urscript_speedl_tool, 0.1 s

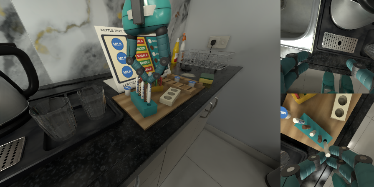R 21 77 221, 11 99 4, 94 -9 -33, 1, tips 0 -10 145, 12 11 147, -12 6 146. L -349 -5 20, 0 100 1, 66 -1 75, 70, tips 0 44 146, 12 -42 147, -12 -42 147. Base. Head -38 30. Camera 214, 0 50 87, 100 0 0

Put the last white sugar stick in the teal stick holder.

speedl(in_tool([0.000, 0.003, 0.016, 0.00, 0.00, 0.00]), a=5) # right
rq_move(255) # right
set_thumb([0.000, 0.000, 0.000]) # right
set_index([0.000, 0.000, 0.000]) # right
set_middle([0.000, 0.000, 0.000]) # right
speedl(in_tool([0.000, 0.000, 0.000, 0.00, 0.00, 0.00]), a=5) # left
rq_move(113) # left
set_thumb([0.000, 0.000, 0.000]) # left
set_index([0.000, 0.000, 0.000]) # left
set_middle([0.000, 0.000, 0.000]) # left
set_base([0.000, 0.000, 0.00])
set_head([0.00, 0.00])
